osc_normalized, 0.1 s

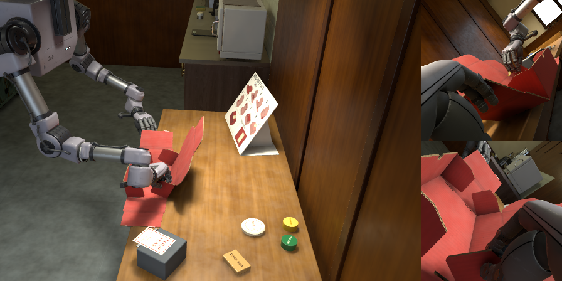R 497 -113 852, 25 37 -89, -13 93 35, 0, tips 15 39 123, 21 51 125, 5 54 124, -12 58 121, -29 50 109. L 313 242 843, 41 -53 -74, -45 59 -67, 51, tips 15 -14 124, 24 -80 125, 5 -80 125, -14 -81 122, -35 -81 109. Base. Camera 878 -1340 1763, -14 86 -49, 98 19 5

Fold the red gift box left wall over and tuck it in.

[-0.003, 0.003, -0.001, 0.000, 0.000, 0.000, 1.00, 0.000, 0.000, 0.000, 0.000, 0.000, 0.000, 0.000, 0.000, 0.000, 0.000, 0.000, 0.000, 0.000, 0.000, 0.000, 0.000, 0.000, 0.000, 0.000, 0.000, 0.000, -0.07, 0.000, 0.000, 0.000, 0.000, 0.000, 0.000, 0.000, 0.000, 0.000, 0.000, 0.000, 0.000, 0.000, 0.000, 0.000, 0.000, 0.000, 0.000]
